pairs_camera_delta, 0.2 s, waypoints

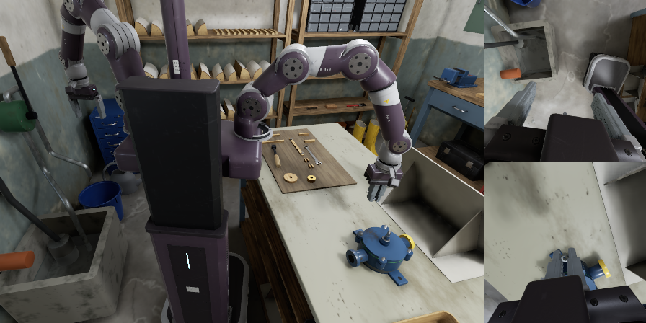R 455 122 885, -2 82 57, 100 3 -2, 12. L -634 -196 1071, -2 83 56, 100 6 -6, 94. Base. Camera 716, 2 -83 -56

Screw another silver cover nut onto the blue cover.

R: position x=+19 y=+34 z=-58 rotation rx=-0.4 ry=-14.9 rz=-10.3 grip=-12 | L: position x=+0 y=+0 z=+0 rotation rx=+0.0 ry=+0.0 rz=+0.0 | base forward=+0 left=+0 turn_left=+0.0
